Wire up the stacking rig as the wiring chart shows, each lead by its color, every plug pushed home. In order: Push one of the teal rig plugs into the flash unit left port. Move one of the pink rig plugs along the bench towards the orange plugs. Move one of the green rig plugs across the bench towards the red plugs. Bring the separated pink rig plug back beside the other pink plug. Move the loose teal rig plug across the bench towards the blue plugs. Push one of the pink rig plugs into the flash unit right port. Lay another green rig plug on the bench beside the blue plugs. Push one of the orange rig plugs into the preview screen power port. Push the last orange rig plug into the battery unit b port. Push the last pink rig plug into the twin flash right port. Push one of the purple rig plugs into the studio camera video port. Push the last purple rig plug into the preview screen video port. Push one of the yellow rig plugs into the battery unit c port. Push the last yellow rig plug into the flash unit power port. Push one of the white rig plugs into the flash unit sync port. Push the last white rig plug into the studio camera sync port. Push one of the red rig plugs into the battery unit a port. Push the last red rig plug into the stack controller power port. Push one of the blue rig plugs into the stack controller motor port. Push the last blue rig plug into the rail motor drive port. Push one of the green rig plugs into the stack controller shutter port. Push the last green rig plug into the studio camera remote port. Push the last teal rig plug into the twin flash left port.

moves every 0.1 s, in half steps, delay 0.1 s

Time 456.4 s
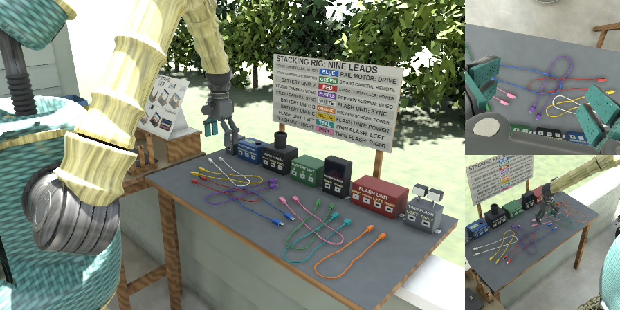C522 R489613560500600500442500581112e473485463

hold
B500500503
B500500510
B500500519
B500500528
R497500503 B500500538
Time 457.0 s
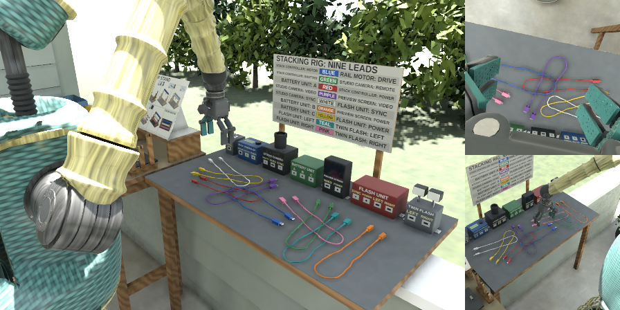C522 R483613566500600500438500578112e472485468

B500500547
B500500554
R497500500 B500500561
R497500500 B500500568
B500500572
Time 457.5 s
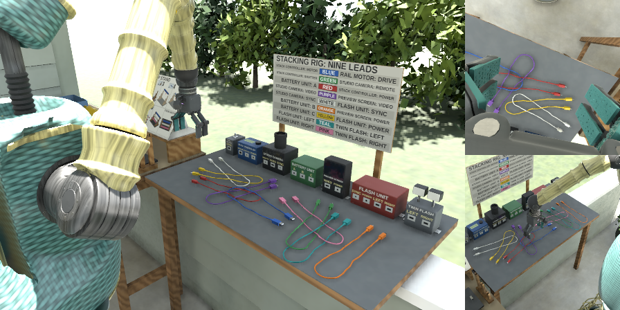C522 R452613585500600500422500563112e463485487

B500500575
B500500578
B500500580
B500500581
R497498500 B500500581
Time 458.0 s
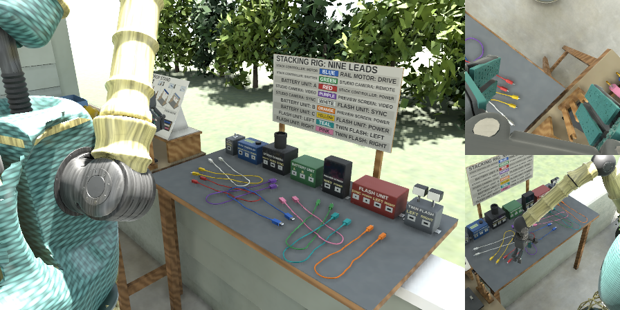C522 R406613599500600500407500538112e444486509

B500500577
B500500574
R501500498 B500500569
B500500565
B500500559
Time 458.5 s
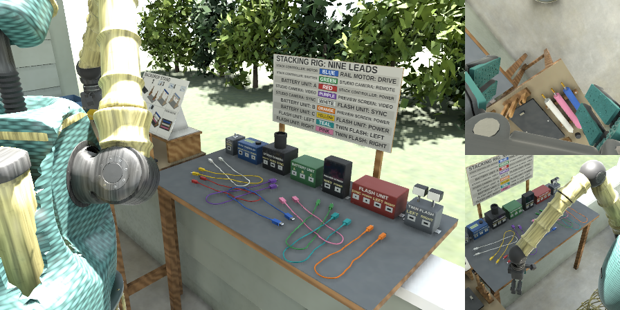C522 R361613600500600500401500511112e423486523

B500500551
R503500500 B500500542
B500500533
B500500524
R503498500 B500500515
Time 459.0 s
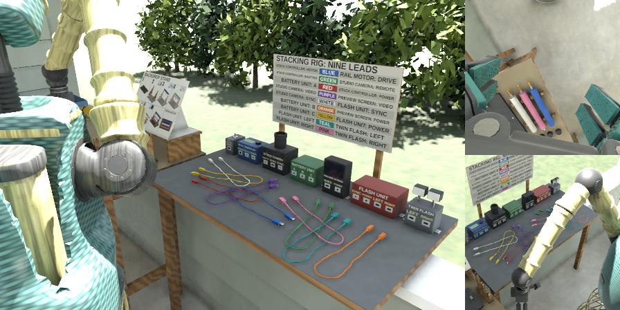C522 R337613595500600500400500496112e409485528

R503498500 B501500506
B507500501
B519500499
B531500499
B541500499
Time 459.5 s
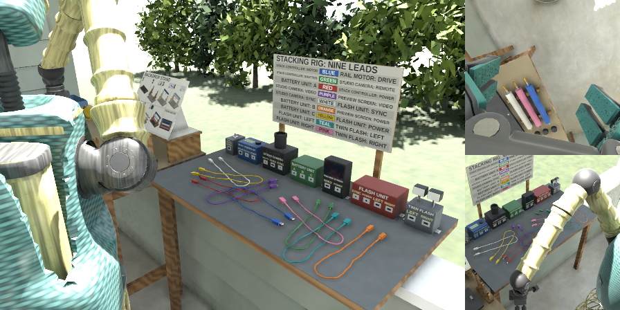C522 R336612602500600500400500495112e408485536

B550500499
B556500500
B561500500
B561500499
B560500500
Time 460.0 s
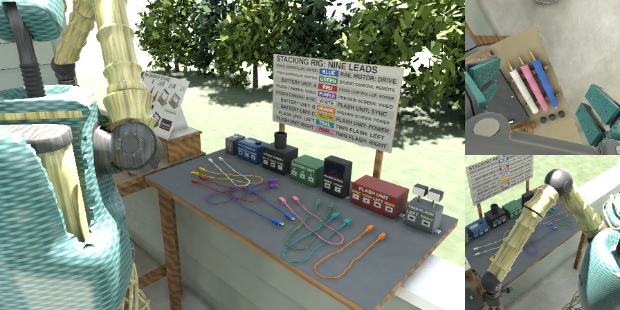C522 R334613633500600500400500495112e407485567

B555500500
B549500500
B539500500
B527500500
B515500500
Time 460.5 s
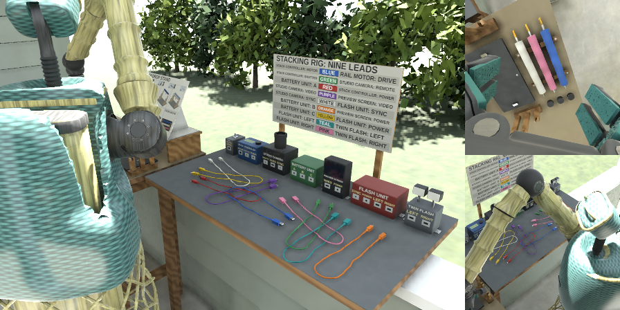C522 R333613657500600499400500495112e406485590

B505500497
B500500490
B500500480
R503500503 B500500469
B499500458
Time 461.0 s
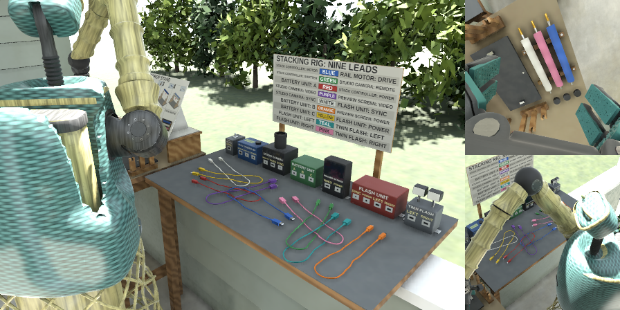C522 R342613660500600500400500501112e411485590

R504500498 B499500449
B499500441
B500500433
R502500501 B500500428
B500500424
